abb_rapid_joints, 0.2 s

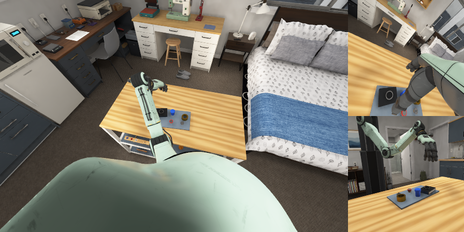R joints -53 32 94 -29 -99 42, 537 472 235, 0 0 -100, 100 0 0, 115, tips 19 -13 148, 27 125 149, 5 126 150, -16 126 145. Torso joints 695. Camera 102 57 884, 46 28 -84, 53 -85 1
MoveAbsJ [-53.4,31.7,93.7,-29.2,-99.3,42.0], vmax, fine, tool0;
g_MoveTo 115.2;
Set_thumb [19.3,-12.8,147.6];
Set_index [27.3,125.1,149.1];
Set_middle [5.1,125.7,149.9];
Set_ring [-16.3,126.1,145.5];
Set_torso [695.2];

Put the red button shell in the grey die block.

MoveAbsJ [-53.3,31.7,93.7,-29.2,-99.3,41.9], vmax, fine, tool0;
g_MoveTo 112.6;
Set_index [24.3,125.1,149.1];
Set_middle [5.1,102.7,147.9];
Set_ring [-16.3,114.1,146.5];
